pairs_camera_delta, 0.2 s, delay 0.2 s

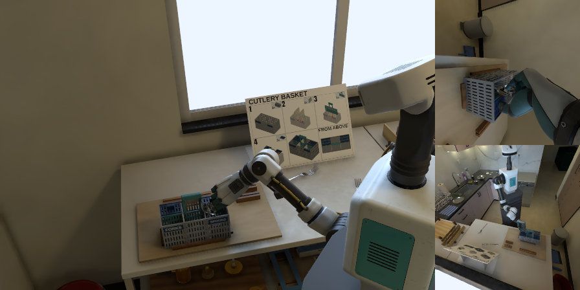R 9 189 1479, -39 38 84, -68 49 -55, 22, tips 15 21 124, 15 73 126, 7 43 74, -10 41 64, -21 39 59. Base. Camera 1129, -7 -82 -56

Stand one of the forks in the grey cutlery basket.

position x=+10 y=-16 z=-26 grip=-1 thumb thumb_x=+0 thumb_y=-1 thumb_z=+0 index index_x=+0 index_y=+0 index_z=+0 middle middle_x=+0 middle_y=+0 middle_z=+0 ring ring_x=+0 ring_y=+0 ring_z=+2 little little_x=+0 little_y=+0 little_z=+0 | base forward=+0 left=+0 turn_left=+0.0
